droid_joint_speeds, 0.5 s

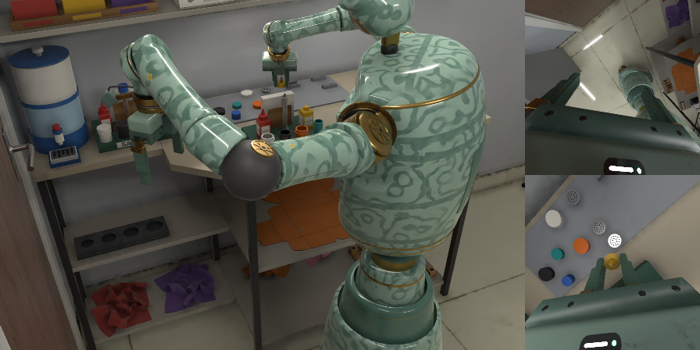R joints 103 63 -101 101 109 -112 -31, 495 -424 126, 9 -34 -94, -96 -29 1, 27. L joints 144 70 -113 101 162 -138 84, 413 410 324, 0 0 -100, 0 -100 0, 110. Torso joints 326. Base. Camera -135 1150 889, 34 -76 -56, -92 -39 -3

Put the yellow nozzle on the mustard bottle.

[0.42, -0.07, -0.24, 0.68, 0.63, -0.40, 1.26, 1.00, 0.00, 0.00, 0.00, 0.00, 0.00, 0.00, 0.00, 0.00, 0.000, 0.000, 0.000, 0.000]
